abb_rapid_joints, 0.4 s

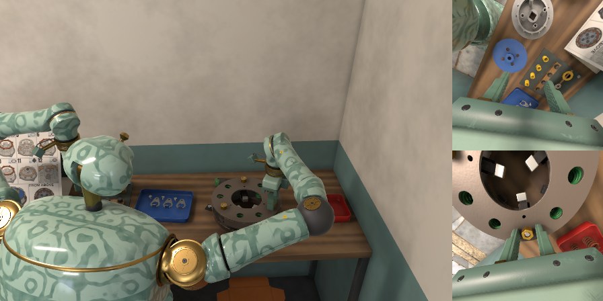R joints 141 61 -117 97 -110 110 -85, 537 -370 110, 0 0 -100, 99 -13 0, 30. L joints 139 53 -81 131 -98 127 -12, 359 200 205, 0 0 -100, 77 64 0, 66. Torso joints 168. Base. Camera -513 -494 991, 81 22 -55, 27 -96 2
T_ROB_R: MoveAbsJ [140.8,60.9,-117.5,97.3,-110.0,110.4,-85.4], vmax, fine, tool0;
T_ROB_R: g_MoveTo 30.1;
T_ROB_L: MoveAbsJ [138.9,53.3,-81.1,131.2,-97.9,127.1,-11.9], vmax, fine, tool0;
T_ROB_L: g_MoveTo 66.5;
Set_torso [167.5];
Set_base [0.0,0.0,0.0];

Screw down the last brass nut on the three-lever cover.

T_ROB_R: MoveAbsJ [142.8,60.7,-120.2,97.6,-108.0,108.3,-140.5], vmax, fine, tool0;
T_ROB_L: MoveAbsJ [138.8,53.3,-81.1,131.2,-97.9,127.1,-11.9], vmax, fine, tool0;
Set_base [0.0,0.1,0.0];
